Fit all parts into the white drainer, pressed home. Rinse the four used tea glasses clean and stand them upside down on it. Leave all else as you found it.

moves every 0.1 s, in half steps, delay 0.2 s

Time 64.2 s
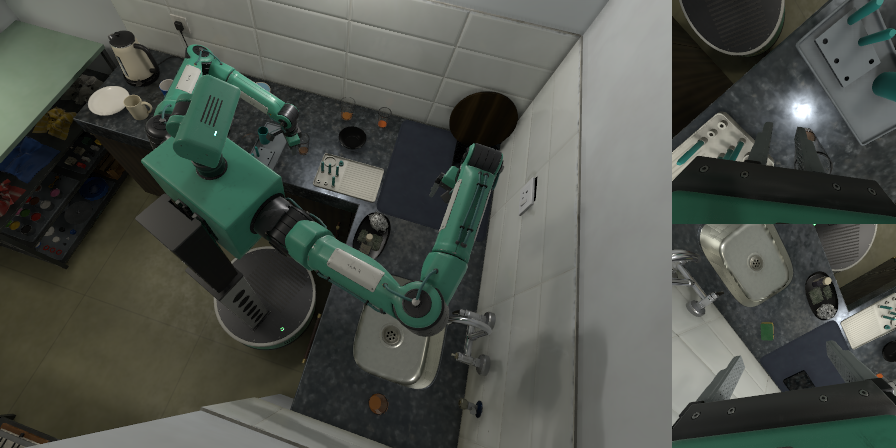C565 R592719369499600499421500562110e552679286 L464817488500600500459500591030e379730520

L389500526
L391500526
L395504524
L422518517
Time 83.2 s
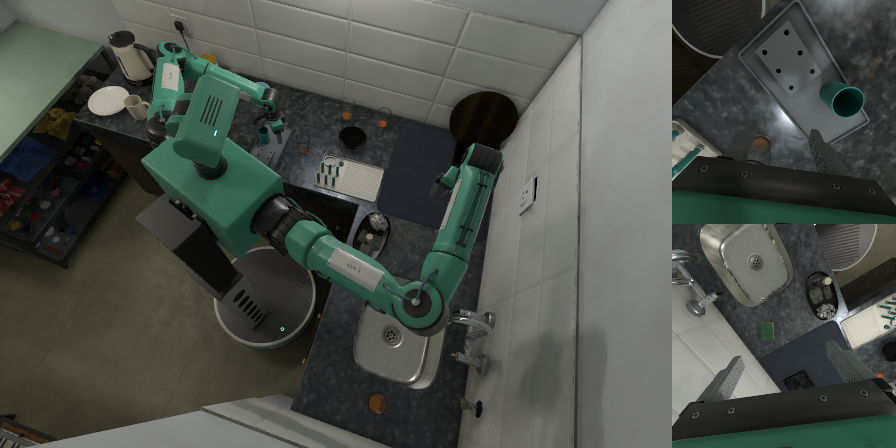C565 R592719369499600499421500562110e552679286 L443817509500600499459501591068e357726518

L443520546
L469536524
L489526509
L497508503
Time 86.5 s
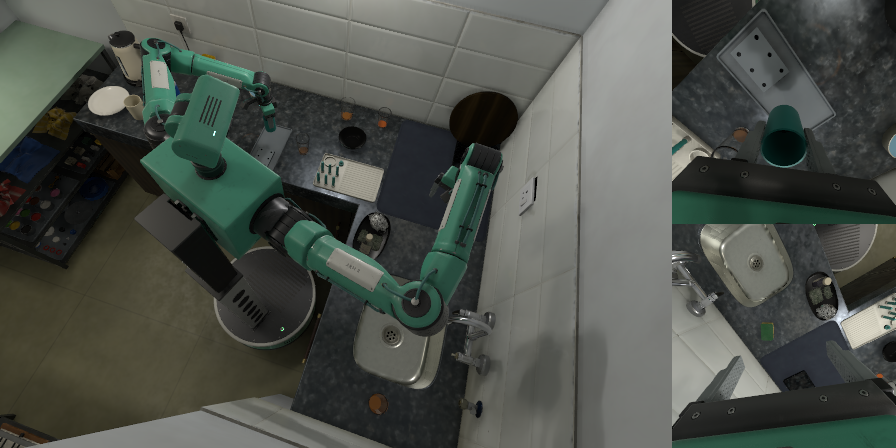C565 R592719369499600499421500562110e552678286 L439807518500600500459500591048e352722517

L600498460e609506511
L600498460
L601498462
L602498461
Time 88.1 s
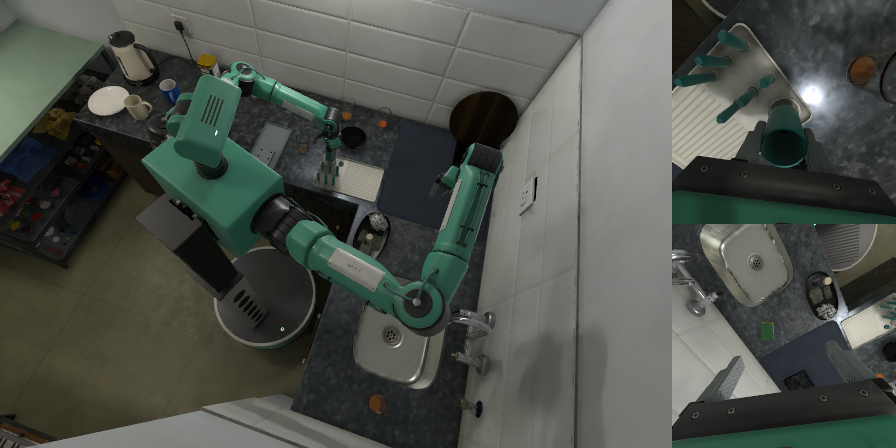C565 R592719369499600499421500562110e552678286 L506828494500600500459500591048e420740510

hold
hold
hold
hold
L494498500
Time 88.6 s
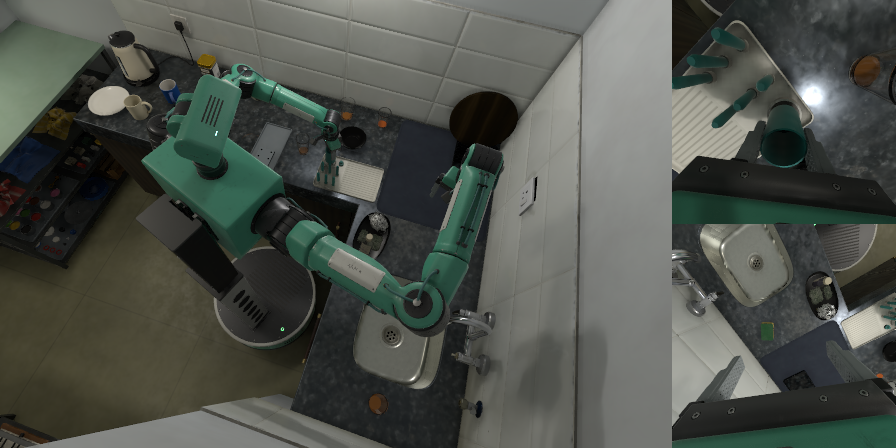C565 R592719369499600499421500562110e552679286 L506829494500600500459500591048e420740509

hold
hold
hold
L498504499
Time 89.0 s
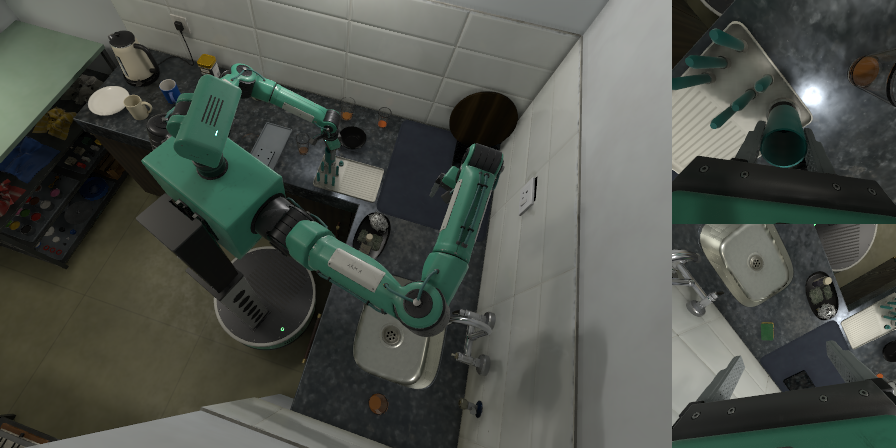C565 R592719369499600499421500562110e552679286 L506829494500600500459500591048e420740510

L497512497
L497514497
L497510497
L496506499
L494502498
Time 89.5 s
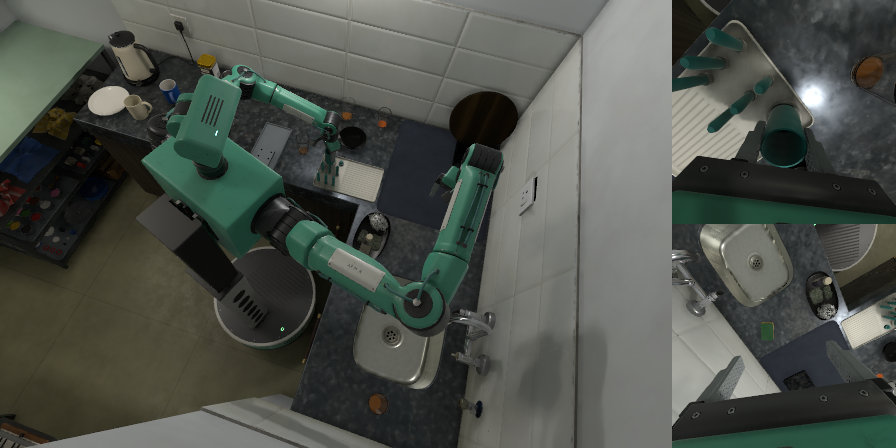C565 R592719369499600499421500562110e552679286 L506831494500600500459500591048e420742509

L497500497
L501498498
L500498503
L498500506
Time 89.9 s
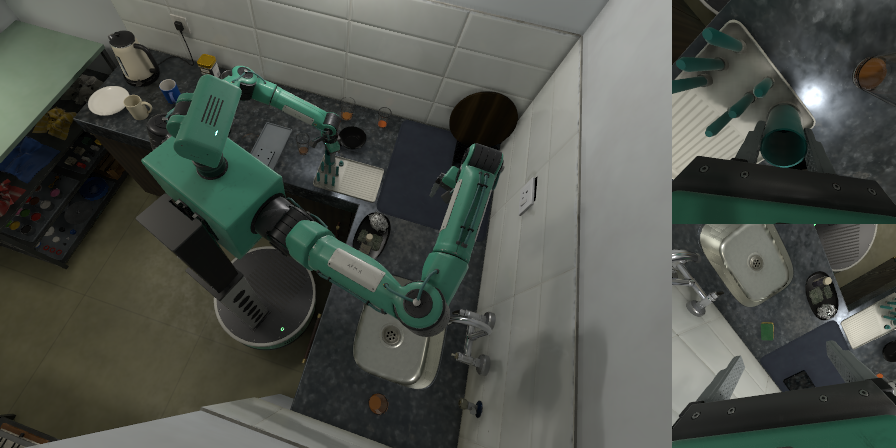C565 R592719369499600499421500562110e552679286 L506832493500600500459500591048e421742509

L495500506
L493500502
hold
L497502500
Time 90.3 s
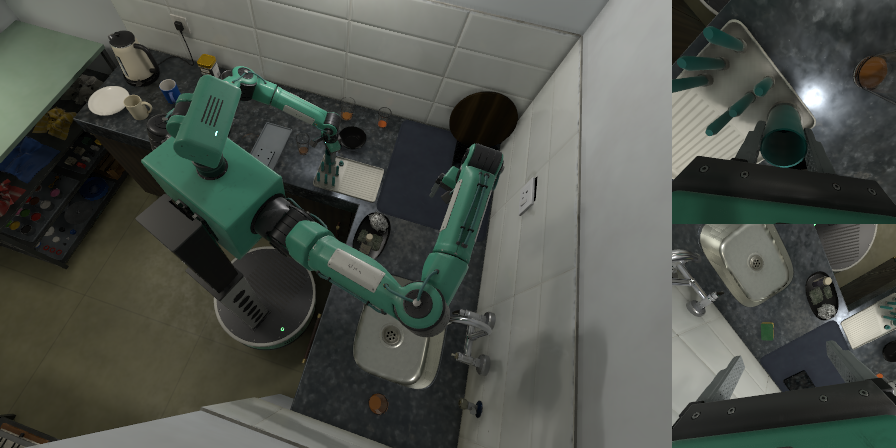C565 R592719369499600499421500562110e552678286 L506832493500600499459501591048e421742509

L499506502
L499510502
hold
L496506499
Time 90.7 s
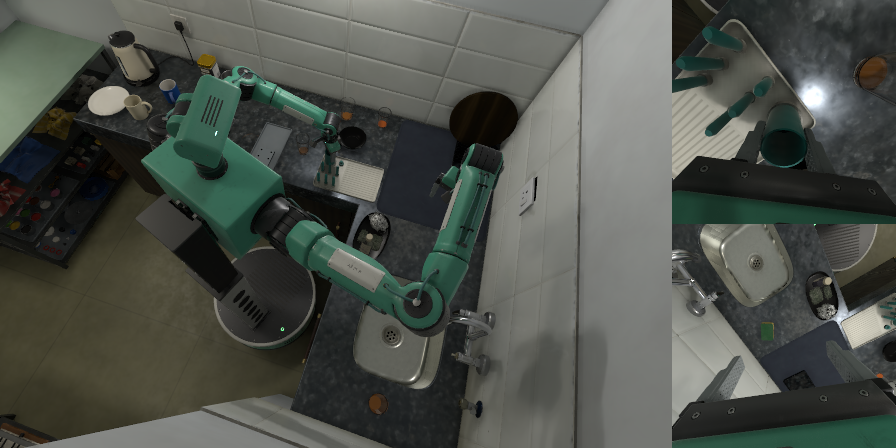C565 R592719369499600499421500562110e552678286 L506833493500600500459500591048e421743509

hold
hold
L496516499
L496526499
L496532499
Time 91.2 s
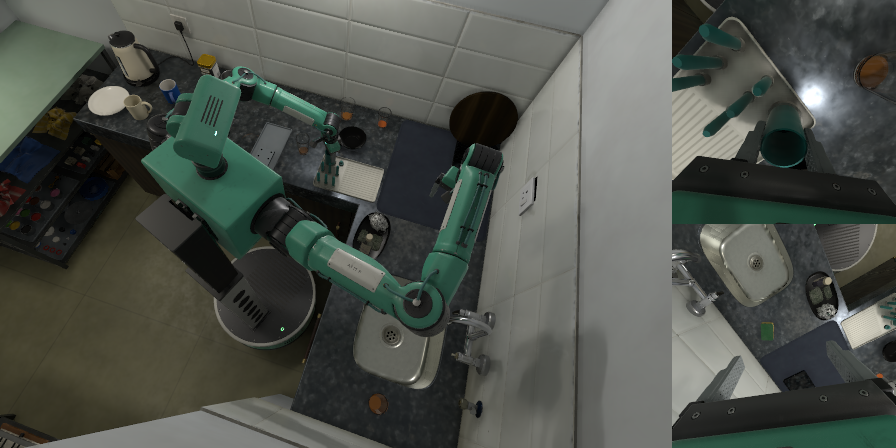C565 R592719369499600499421500562110e552678286 L506833494500600500459500591048e421743509

L496530499
L496532499
hold
hold
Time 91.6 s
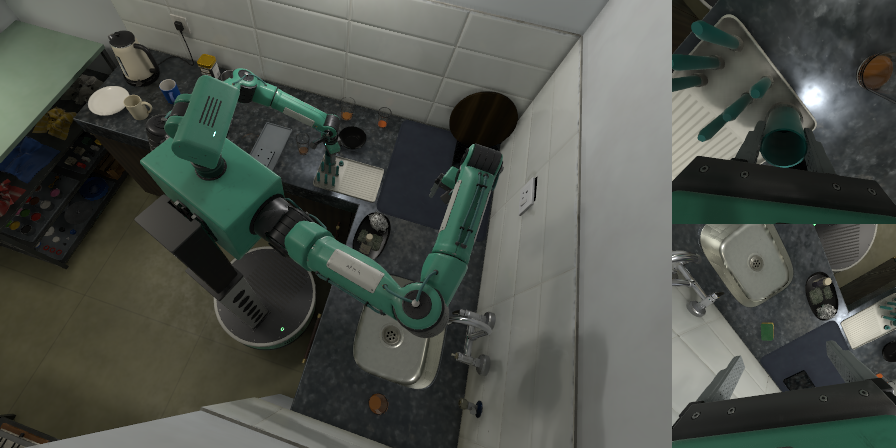C565 R592719368499600500421500562110e552678286 L506835494500600501459500591049e421744508

hold
hold
L496538499
L496544499
L496544499
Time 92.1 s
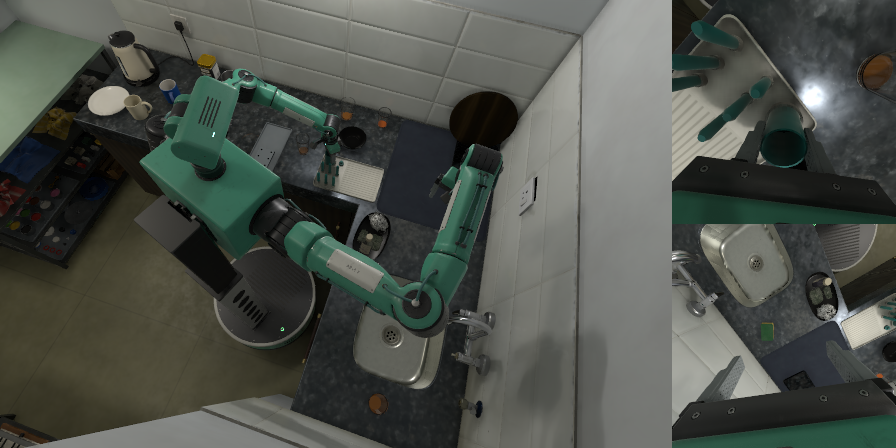C565 R592719368499600499421500562110e552678286 L506835494500600501459500591048e422744508

hold
hold
hold
L494518498
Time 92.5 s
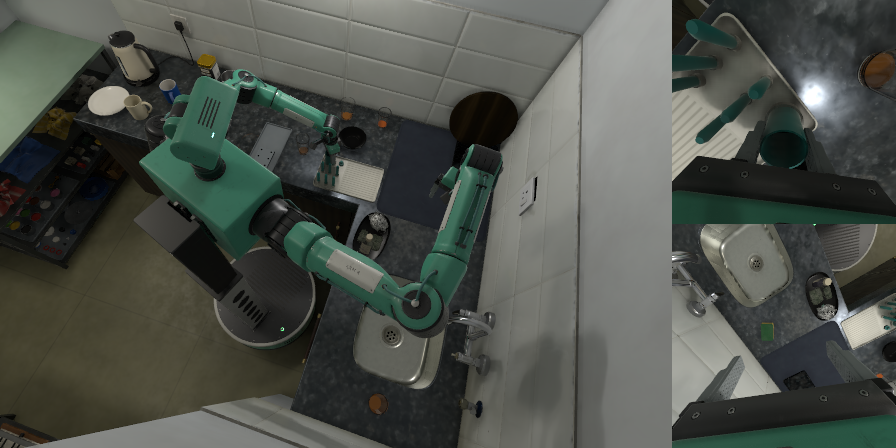C565 R592719368499600500421500562110e552678287 L506836494501600501460500592048e422745507

L494502498499498502516
L494498498
hold
hold
hold
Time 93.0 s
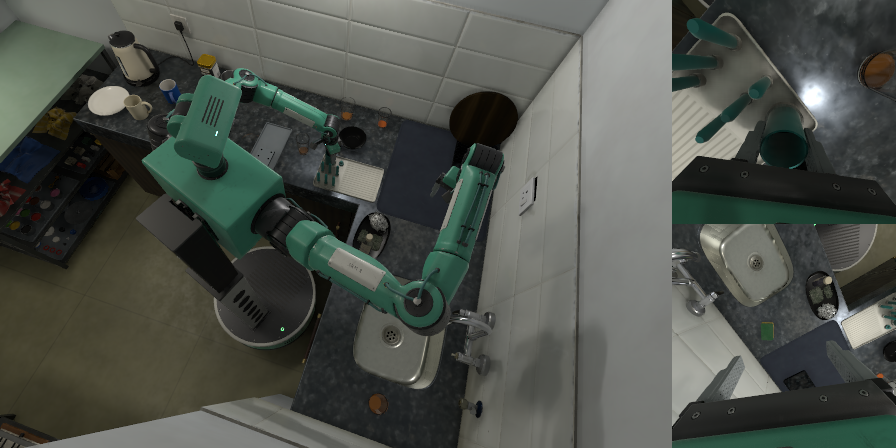C565 R593720369499600499421500562110e552678286 L506836494500600501459500591048e421744508

hold
L498494499
L498480499
L498460499
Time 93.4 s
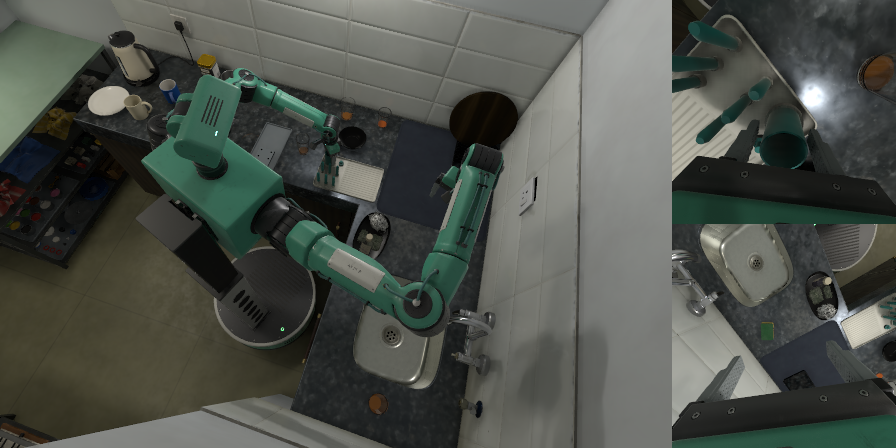C565 R592719369499600499421500562110e552678286 L506836493500600500459500591064e421744508

L497436500
L496418499
L497410500e495448515
L497414500
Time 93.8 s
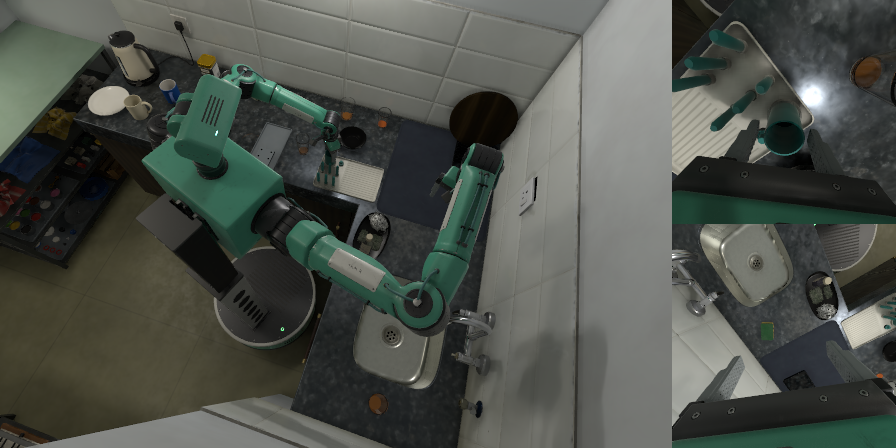C565 R593719369499600499421500562110e552678286 L506828494500600500459500591064e420740510

L497428500
L497452497
L497474497
L497492500
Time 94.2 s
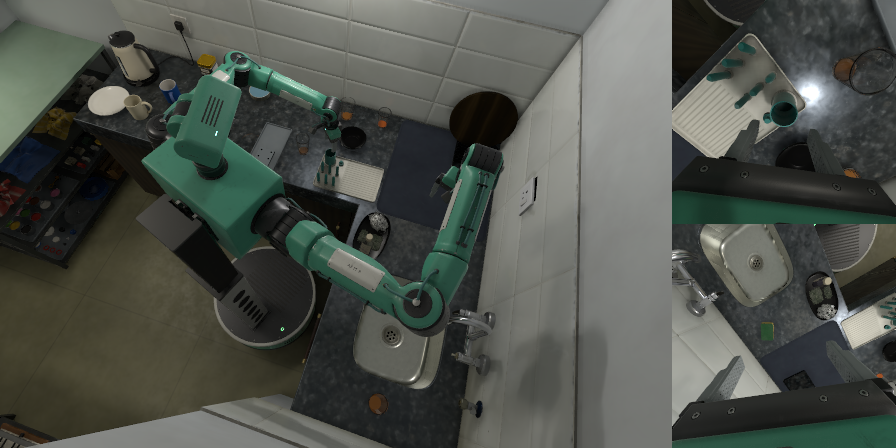C565 R592719369499600499421500562110e552679286 L506810494500600501459500591064e418729513

hold
hold
hold
hold
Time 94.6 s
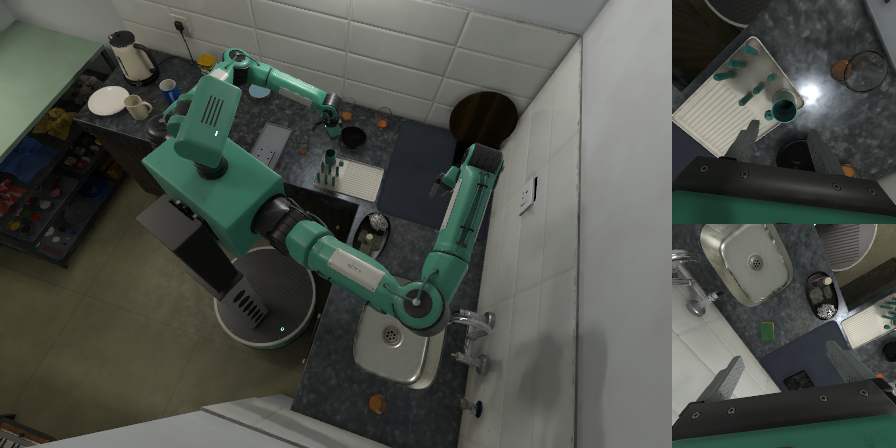C565 R592719369499600499421500562110e552679286 L506806493500600500459500591064e418728513

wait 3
B500502496
B499508483
B497517466
B496525452
B496530441
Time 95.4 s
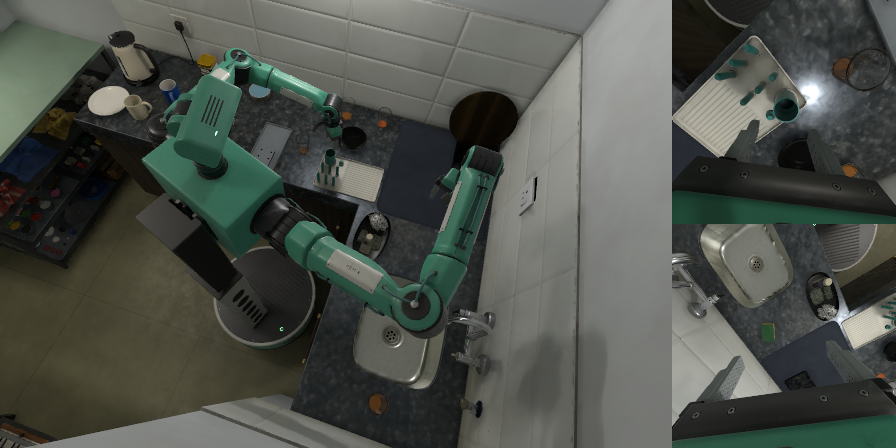C565 R592720366499600499423500563110e549679284 L508807492500600500461500592064e419728514

L494498500 B496532436
B495531438
B496529442
B497524452
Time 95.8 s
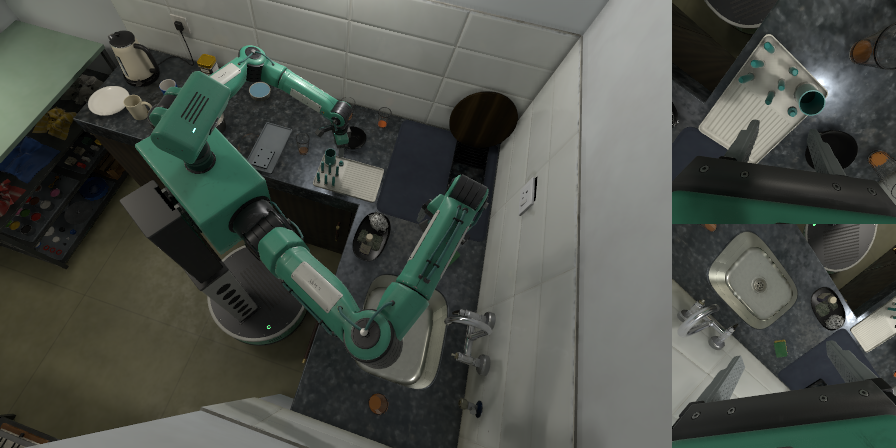C565 R577719343499600500434500575110e522678270 L516806482501600500477500597064e433728519

B498516466
B499507485
hold
hold
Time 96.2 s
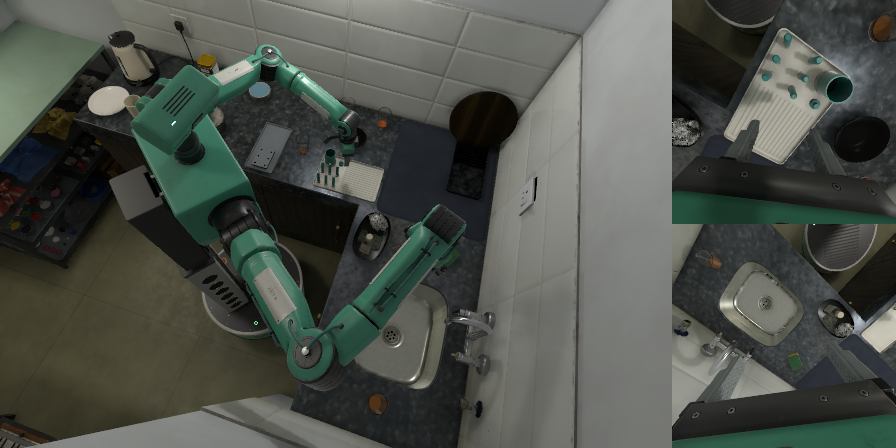C565 R563719326499600500446500584110e497679261 L523807472500600500491500600064e447728520

hold
hold
hold
hold
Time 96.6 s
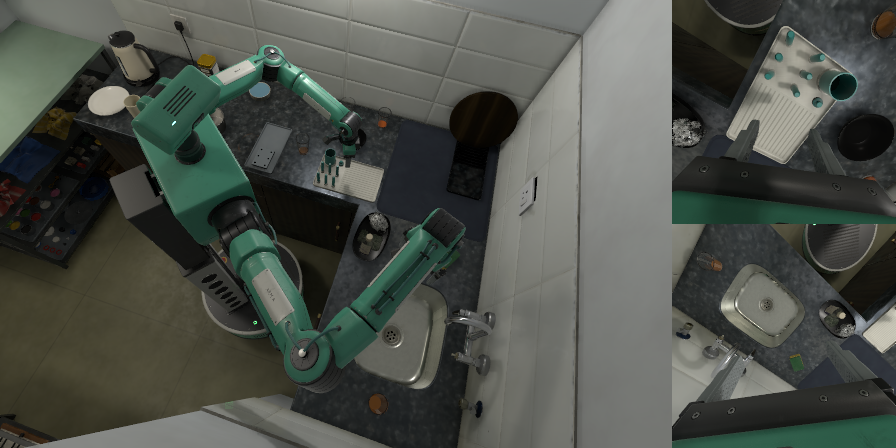C565 R563720325499600500447500585110e497679261 L524807472500600500492500600064e447728520

hold
hold
hold
R511506491496486489500 L505488491492486501540
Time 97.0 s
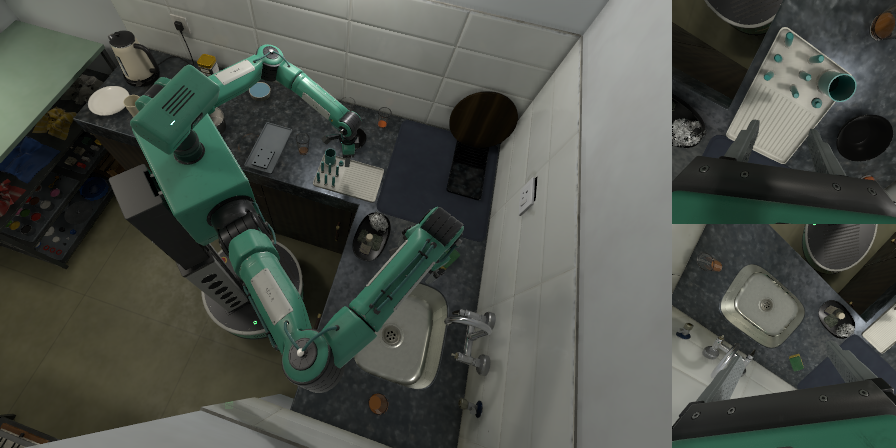C565 R562719325499600500446500584110e496679261 L523807472500600500492500600064e447728520

R528516479493472478500 L514478480482472500540
R542524473489462472500 L520472470476460500540
R552530470485456469500 L526468464470452501520
R556532472480452467500 L530464462468450504500
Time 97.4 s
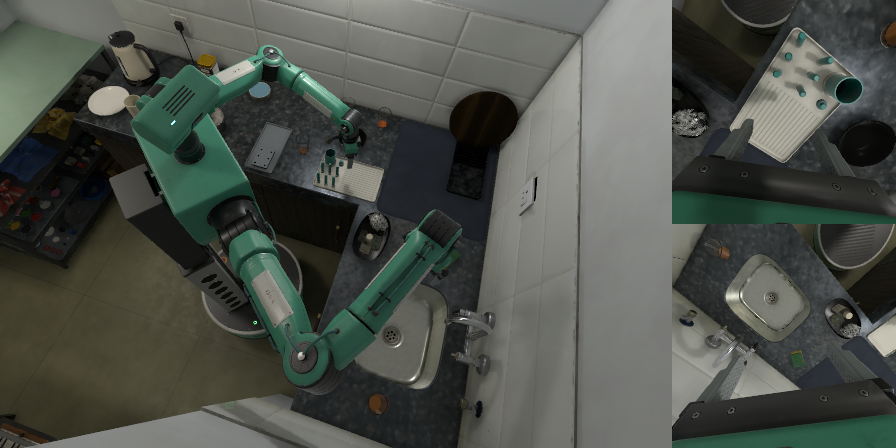C565 R566721323507600497438507578110e496682259 L525805470500600494481506598090e447729520

R556530477476450469500 L530462465466450505500
R552528482474452472500 L530462465467452508500
R549528486470452474500e500502500 L530462465467452511500
R543528490467454477500 L527462462467454514500
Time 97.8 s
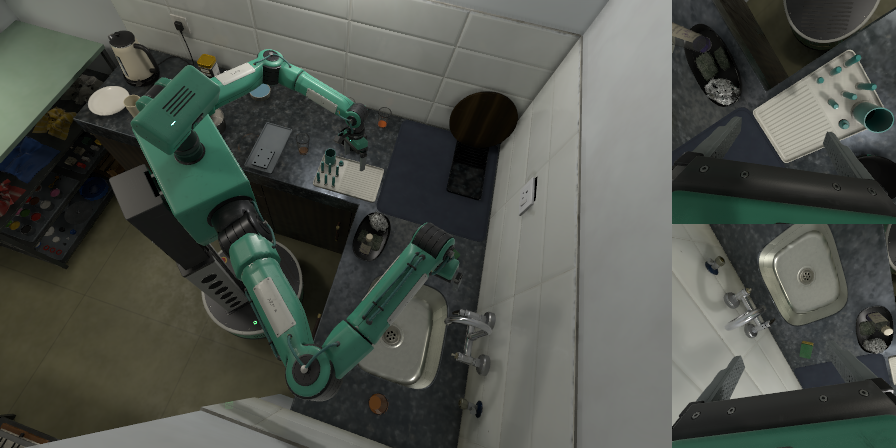C565 R579729317532594491419532549110e497692256 L532797462504596472447526581110e447732519

R541532493464454480500 L528462464466454515500
R536536494462454483500 L530462465464456517500
R532540496459456486500 L528462464465458520500
R525546498456458486500 L528460464464460524500
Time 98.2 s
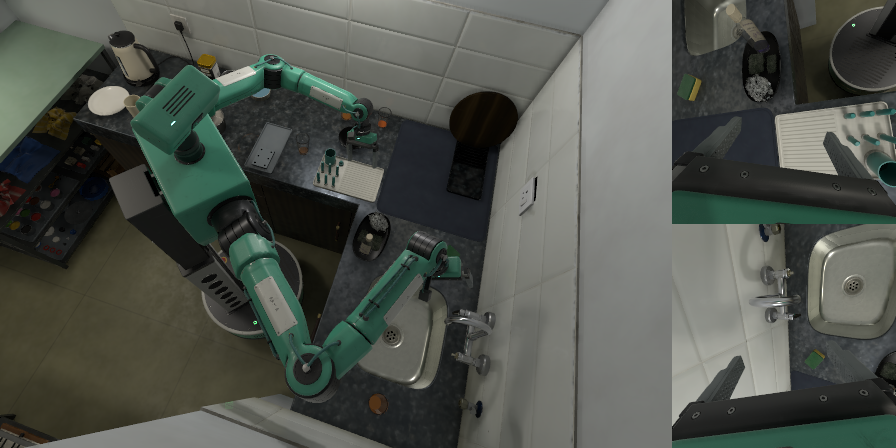C565 R590736315552584485416553508110e496692256 L539789454509587451419535548110e449735517

R518552497455462488500 L529458467462462526500
R511558493451464492500 L529460467463464528500
R501568493449468496500 L527460465463466531500
R487580500449472498500 L529458467463468531500
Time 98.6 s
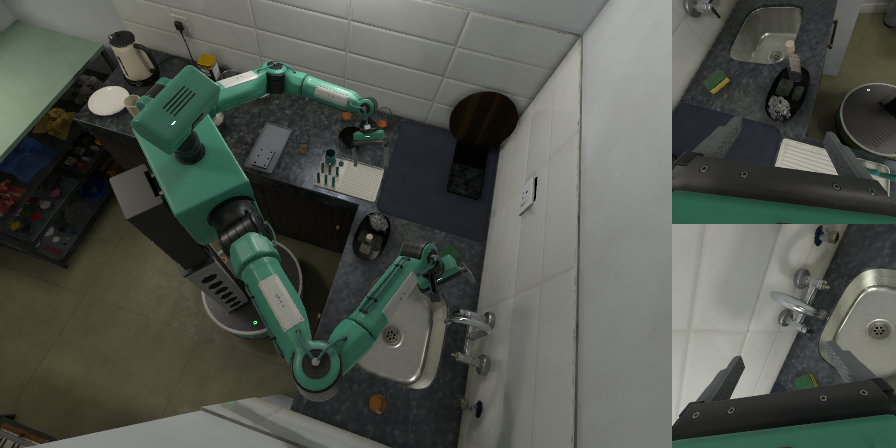C565 R597747314565572478426556463110e499692257 L546781446513572432404527511110e451739513

R474584512453476502500 L527460468463470531500
R471568522464482506500 L521468473468478528500
R471548528476488506500e504684498 L515472479475484523500
R475538529482492506500e498676509 L513474482479486519500
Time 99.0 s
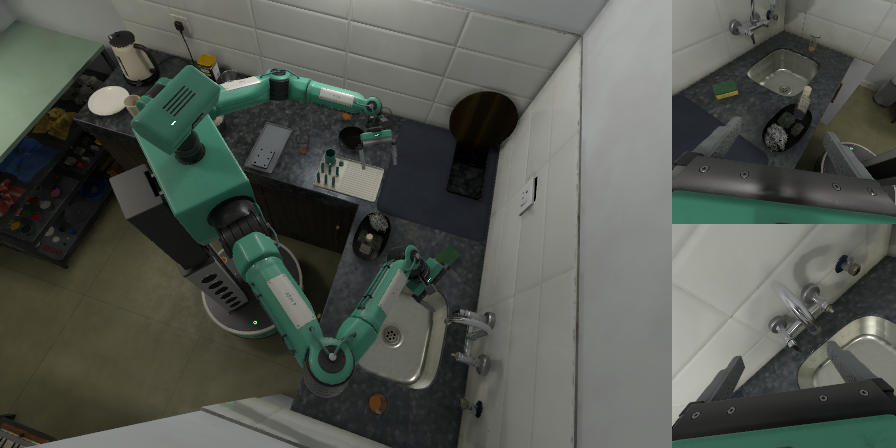C565 R595764314572562468438535429110e504701259 L553773438516554418402501482110e454743508

R471544543479490506500e503652524 L514474480477486520500
R466556561475484508500e512632542 L514476483476484522500
R466558568474484509500 L513478488480486517500
R469548558477486509500 L505488494491494508500
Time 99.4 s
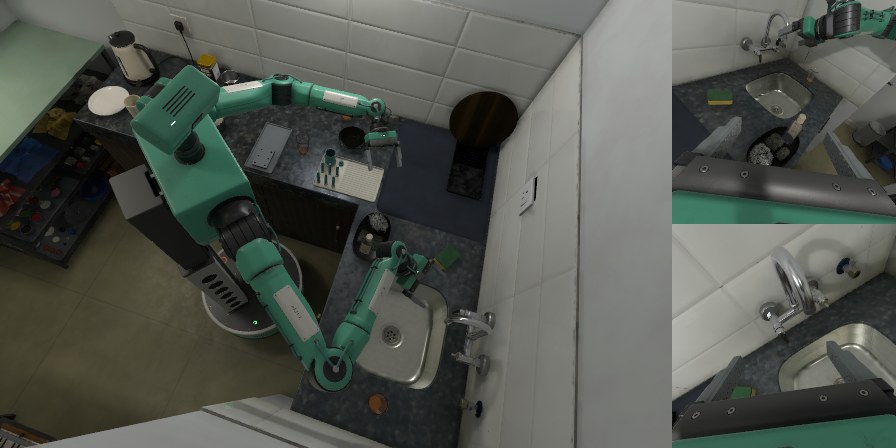C565 R590775322572560463444518419110e505735261 L558767433518541411406480472110e457745504

R476534540483490504500
R487516518493496502500
R495502503
hold
